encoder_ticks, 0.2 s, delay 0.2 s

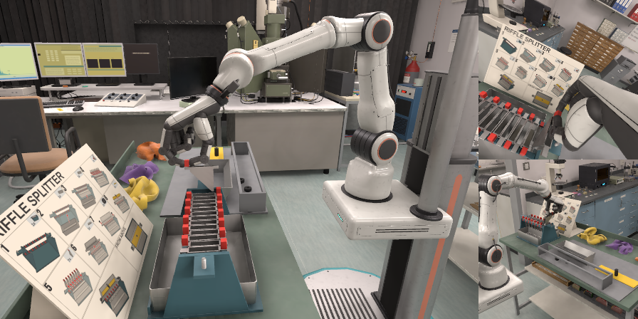R joints -16 7 101 -11 37 10, 662 212 207, 1 20 -98, 100 2 2, 0, tips 24 50 154, 26 78 156, 9 63 89, -15 60 80, -31 59 72. Torso joints 436. Base. Camera 555 970 509, -4 -94 -35, -100 4 1
1861,2131,3202,1928,2468,2163,0,24,50,154,26,78,156,9,63,89,-15,60,80,-31,59,72,436,0,0,2048

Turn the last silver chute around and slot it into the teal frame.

1841,2138,3198,1855,2478,2214,0,25,57,151,27,70,152,9,63,90,-15,61,79,-31,59,72,436,0,0,2048
